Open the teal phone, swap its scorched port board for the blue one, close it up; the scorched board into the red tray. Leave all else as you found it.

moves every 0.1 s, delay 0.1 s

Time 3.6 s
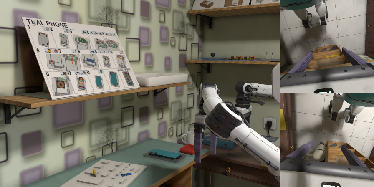C507 R625605607500600500439500421128e696550628 L567602542500600500439500421128e562548468

hold
B504500498
B514500493
B528500486
B541499480
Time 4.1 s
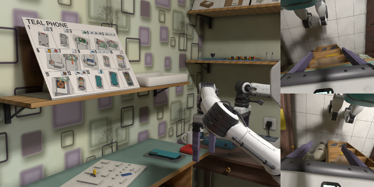C507 R624605610500600500438500422128e695550629 L565601545500600500438500422128e560548470

B551499475
B557498471
B561498469
L500500501 B561498469
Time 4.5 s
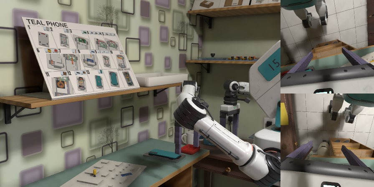C507 R614605629500600500432500427128e688550641 L551602568500600500432500427128e542548492

B558499471
R501500500 B551499474
B542499478
B530499484
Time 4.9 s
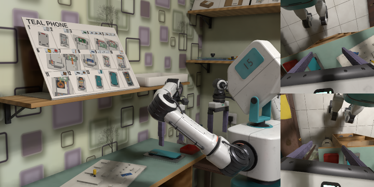C507 R606606649500600500426500433128e681550655 L538602595500600500426500433128e521547520

R500499499 B516500491
hold
L501499498
hold
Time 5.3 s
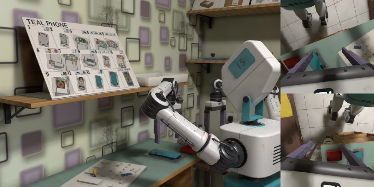C507 R604605654500600500424500435128e678550660 L535602601500600500424500435128e515548530

hold
hold
hold
R487504497500498500482 L488503495501499501460
R472509493500496500500 L475505490503497503460
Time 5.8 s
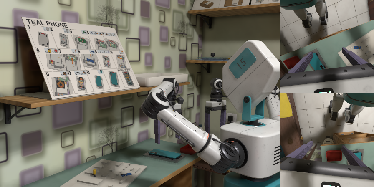C507 R605605654500600500424500435128e679550660 L535602601500600500424500435128e515547530

R458513489500494500500 L462508485504496504460
R451515487500493500500e453497497 L456509483504495505500e490512470
R448516487500492500500e450498494 L454510482504495506460e491513468
R448516487500492501500e450502492 L453510481505495506467e492515469
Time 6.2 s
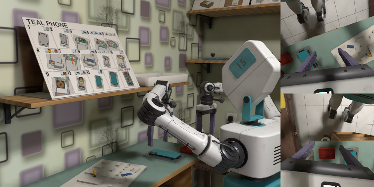C507 R588610650501600500430500429110e662549660 L521605595494600505428500431088e511552519

R448516487500493501500 L453510481505495506500e493516470
R447517487500493501500 L453509481504494506500
R447517488501492501500 L453509481504494506500
R446516491501493501500 L453510482505495506500
